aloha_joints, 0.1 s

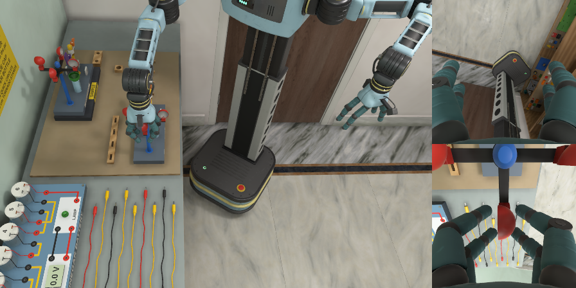R joints 80 3 -91 29 -92 77 81, 633 -97 223, 4 6 -100, -58 82 3, 29, tips 18 -23 131, 19 22 131, -19 17 132, -19 -18 131. L joints 74 124 -79 131 -85 82 -33, 252 470 324, 0 -1 -100, 77 -64 0, 112, tips 19 66 131, 19 -66 131, -19 -66 131, -19 66 131. Torso joints 903. Base. Camera 1180 408 1139, -56 -26 -79, -51 85 8
[1.295, 2.167, -1.381, 2.282, -1.476, 1.439, -0.576, 1.00, 0.019, 0.066, 0.131, 0.019, -0.066, 0.131, -0.019, -0.066, 0.131, -0.019, 0.066, 0.131, 1.399, 0.053, -1.581, 0.513, -1.599, 1.342, 1.417, 0.26, 0.018, -0.023, 0.131, 0.019, 0.022, 0.131, -0.019, 0.017, 0.132, -0.019, -0.018, 0.131, 0.903, 0.000, 0.000, 0.000]

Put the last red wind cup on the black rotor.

[1.295, 2.167, -1.381, 2.282, -1.476, 1.439, -0.576, 1.00, 0.019, 0.066, 0.131, 0.019, -0.066, 0.131, -0.019, -0.066, 0.131, -0.019, 0.066, 0.131, 1.399, 0.053, -1.581, 0.513, -1.599, 1.342, 1.417, 0.33, 0.018, -0.026, 0.130, 0.019, 0.027, 0.131, -0.019, 0.027, 0.131, -0.019, -0.026, 0.131, 0.903, 0.000, 0.000, 0.000]
